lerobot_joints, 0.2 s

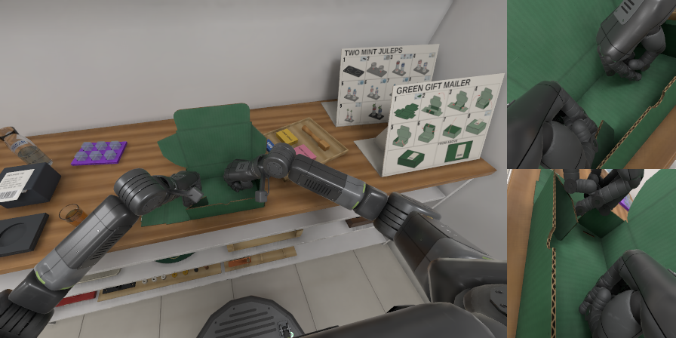R joints 44 32 -57 98 57 -52 -15, 482 -41 814, 14 9 -99, 45 88 14, 0, tips 21 44 80, 19 38 120, 6 43 75, -10 41 66, -22 39 60. L joints 35 32 -47 116 32 -75 37, 440 71 853, -3 -14 -99, -93 37 -3, 0, tips 21 -44 80, 17 -48 124, 6 -43 75, -10 -40 66, -22 -39 60. Torso joints 298. Base. Head -12 48. Camera 85 -16 1384, 63 -14 -77, -21 -98 1
{"right_j1.pos": 43.5, "right_j2.pos": 32.1, "right_j3.pos": -56.6, "right_j4.pos": 97.8, "right_j5.pos": 56.8, "right_j6.pos": -51.6, "right_j7.pos": -15.3, "right_grip.pos": 0, "right_thumb_x.pos": 21.1, "right_thumb_y.pos": 44.4, "right_thumb_z.pos": 80.0, "right_index_x.pos": 19.1, "right_index_y.pos": 38.0, "right_index_z.pos": 119.7, "right_middle_x.pos": 6.1, "right_middle_y.pos": 43.4, "right_middle_z.pos": 74.7, "right_ring_x.pos": -9.9, "right_ring_y.pos": 40.6, "right_ring_z.pos": 66.2, "right_little_x.pos": -21.9, "right_little_y.pos": 38.7, "right_little_z.pos": 60.1, "left_j1.pos": 34.9, "left_j2.pos": 32.0, "left_j3.pos": -46.6, "left_j4.pos": 116.4, "left_j5.pos": 32.1, "left_j6.pos": -75.3, "left_j7.pos": 37.2, "left_grip.pos": 0, "left_thumb_x.pos": 20.8, "left_thumb_y.pos": -44.1, "left_thumb_z.pos": 80.4, "left_index_x.pos": 17.2, "left_index_y.pos": -47.8, "left_index_z.pos": 124.4, "left_middle_x.pos": 5.8, "left_middle_y.pos": -43.4, "left_middle_z.pos": 74.6, "left_ring_x.pos": -9.7, "left_ring_y.pos": -40.4, "left_ring_z.pos": 65.9, "left_little_x.pos": -22.1, "left_little_y.pos": -38.7, "left_little_z.pos": 59.6, "t1.pos": 297.6, "forward.pos": 0.0, "left.pos": 0.0, "turn_left.pos": 0.0, "pan.pos": -11.9, "tilt.pos": 48.0}

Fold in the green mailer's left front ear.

{"right_j1.pos": 43.0, "right_j2.pos": 32.1, "right_j3.pos": -56.8, "right_j4.pos": 97.3, "right_j5.pos": 56.6, "right_j6.pos": -51.3, "right_j7.pos": -15.5, "right_grip.pos": 0, "right_thumb_x.pos": 21.3, "right_thumb_y.pos": 43.7, "right_thumb_z.pos": 80.5, "right_index_x.pos": 17.1, "right_index_y.pos": 42.8, "right_index_z.pos": 121.9, "right_middle_x.pos": 6.1, "right_middle_y.pos": 43.4, "right_middle_z.pos": 74.7, "right_ring_x.pos": -9.8, "right_ring_y.pos": 40.4, "right_ring_z.pos": 66.8, "right_little_x.pos": -21.9, "right_little_y.pos": 38.7, "right_little_z.pos": 60.0, "left_j1.pos": 36.2, "left_j2.pos": 30.2, "left_j3.pos": -48.5, "left_j4.pos": 117.0, "left_j5.pos": 29.6, "left_j6.pos": -79.4, "left_j7.pos": 38.2, "left_grip.pos": 0, "left_thumb_x.pos": 20.9, "left_thumb_y.pos": -43.7, "left_thumb_z.pos": 81.2, "left_index_x.pos": 16.2, "left_index_y.pos": -51.6, "left_index_z.pos": 125.4, "left_middle_x.pos": 5.8, "left_middle_y.pos": -43.5, "left_middle_z.pos": 74.6, "left_ring_x.pos": -9.7, "left_ring_y.pos": -40.4, "left_ring_z.pos": 65.8, "left_little_x.pos": -21.8, "left_little_y.pos": -38.4, "left_little_z.pos": 59.4, "t1.pos": 297.3, "forward.pos": 0.1, "left.pos": 0.0, "turn_left.pos": 0.0, "pan.pos": -11.9, "tilt.pos": 48.0}
